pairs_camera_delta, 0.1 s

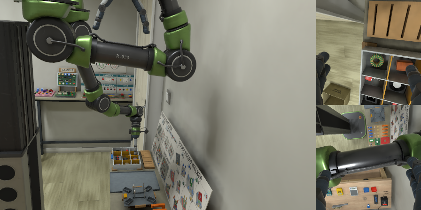R -107 -232 738, -8 95 30, 98 2 20, 126, tips 0 -75 146, 12 74 147, -12 74 147. L -158 272 1666, -12 86 50, 16 51 -85, 126, tips 0 75 145, 12 -74 146, -12 -74 147. Base. Camera 1625, 8 -95 -30

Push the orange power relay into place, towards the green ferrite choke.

R: position x=+0 y=+0 z=+0 | L: position x=-1 y=+13 z=+3 rotation rx=+0.1 ry=+0.0 rz=+0.0 thumb thumb_x=+0 thumb_y=-1 thumb_z=+1 index index_x=+0 index_y=+0 index_z=+0 middle middle_x=+0 middle_y=+0 middle_z=+0 | base forward=+0 left=+0 turn_left=+0.0
